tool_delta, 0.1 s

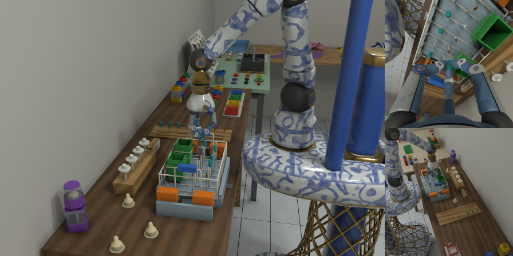R 24 513 1098, 0 100 0, -98 0 20, 6, tips 0 -11 146, 11 7 147, -8 4 146. Base. Camera 686, 0 41 91, 100 1 0

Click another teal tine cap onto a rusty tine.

R505498525500501500494t500510494i486490491m513494492 B500500500
